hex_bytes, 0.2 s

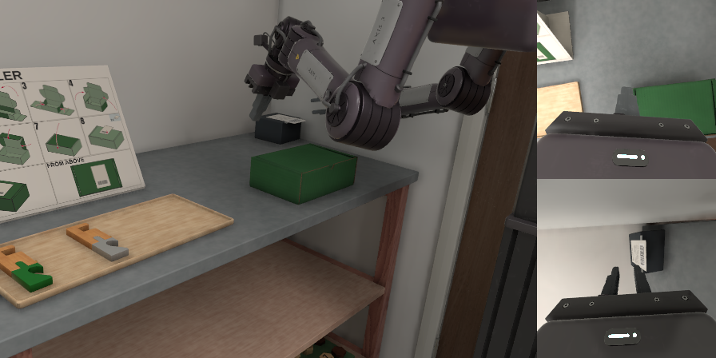R 173 282 1581, -69 25 67, 21 97 -15, 26. L -12 237 1154, -34 89 31, 79 9 60, 0. Base. Camera 422, 2 32 95, 100 -8 0

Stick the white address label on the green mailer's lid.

7F48D283C800800800C4479B8148C4800800800FFF800800800
